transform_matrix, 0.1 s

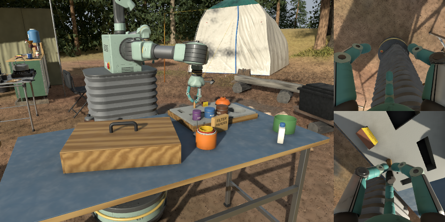R 369 -286 85, 0 8 -100, -87 -48 -4, 9, tips 0 -11 146, 11 7 146, -12 7 146. L 303 385 241, 0 1 -100, 96 -28 0, 85, tips 0 51 147, 44 -26 146, -44 -25 147. Base. Camera -295 -1436 462, 37 87 -32, 92 -39 -2
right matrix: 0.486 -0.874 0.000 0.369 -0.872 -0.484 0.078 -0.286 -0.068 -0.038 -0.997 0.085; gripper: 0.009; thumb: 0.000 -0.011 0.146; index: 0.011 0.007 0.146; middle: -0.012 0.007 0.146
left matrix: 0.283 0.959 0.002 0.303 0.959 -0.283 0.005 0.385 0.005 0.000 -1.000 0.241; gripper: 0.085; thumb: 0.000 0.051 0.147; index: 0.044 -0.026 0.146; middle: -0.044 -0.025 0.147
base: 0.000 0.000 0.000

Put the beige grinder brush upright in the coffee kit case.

right matrix: 0.485 -0.874 0.003 0.371 -0.874 -0.485 -0.002 -0.280 0.003 -0.001 -1.000 0.074; gripper: 0.000; thumb: 0.000 -0.002 0.141; index: -0.002 0.000 0.139; middle: 0.001 0.001 0.138
left matrix: 0.283 0.959 0.002 0.304 0.959 -0.283 0.006 0.386 0.006 0.000 -1.000 0.240; gripper: 0.086
